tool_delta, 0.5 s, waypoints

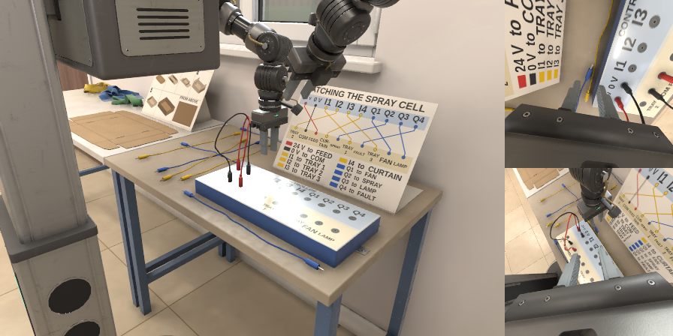R 102 161 789, -27 76 58, 91 0 42, 35. L 54 368 984, 0 100 0, -70 0 -71, 32. Base. Camera 1208, 1 40 92, 100 -1 0

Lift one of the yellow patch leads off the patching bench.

R500500500 L528498518490500500490 B500500500
